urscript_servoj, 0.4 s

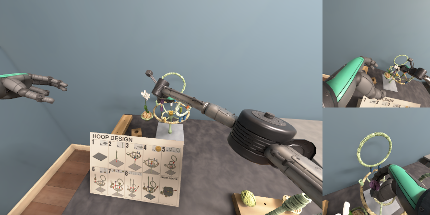R joints 83 -2 -81 52 30 -69 115, 696 73 297, 38 38 -84, 73 -68 2, 26, tips 15 26 125, 24 66 125, 7 68 126, -10 40 65, -21 40 58. L joints 9 43 47 118 85 -90 47, 408 382 484, 29 -80 -53, -94 -34 0, 76, tips 15 -1 124, 24 -92 125, 6 -93 125, -10 -40 66, -21 -39 60. Torso joints 305. Base. Head 6 32. Camera 118 10 658, 81 9 -58, 11 -99 -1
servoj([1.4405, -0.0279, -1.4083, 0.9090, 0.5318, -1.2000, 2.0064]) # right
rq_move(185) # right
set_thumb([0.015, 0.026, 0.125]) # right
set_index([0.024, 0.066, 0.125]) # right
set_middle([0.007, 0.068, 0.126]) # right
set_ring([-0.010, 0.040, 0.065]) # right
set_little([-0.021, 0.040, 0.058]) # right
servoj([0.1647, 0.7443, 0.8188, 2.0682, 1.4870, -1.5739, 0.8257]) # left
rq_move(53) # left
set_thumb([0.015, -0.001, 0.124]) # left
set_index([0.024, -0.092, 0.125]) # left
set_middle([0.006, -0.093, 0.125]) # left
set_ring([-0.010, -0.040, 0.066]) # left
set_little([-0.021, -0.039, 0.060]) # left
set_torso([0.305])
set_base([0.000, 0.000, 0.0000])
set_head([0.1087, 0.5560])

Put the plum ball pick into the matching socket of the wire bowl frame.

servoj([1.4567, -0.0274, -1.4804, 0.8968, 0.5759, -1.1657, 2.0434]) # right
rq_move(226) # right
set_thumb([0.015, 0.030, 0.124]) # right
set_index([0.024, 0.065, 0.125]) # right
set_middle([0.007, 0.065, 0.125]) # right
servoj([0.1632, 0.7427, 0.8187, 2.0688, 1.4861, -1.5735, 0.8246]) # left
rq_move(52) # left
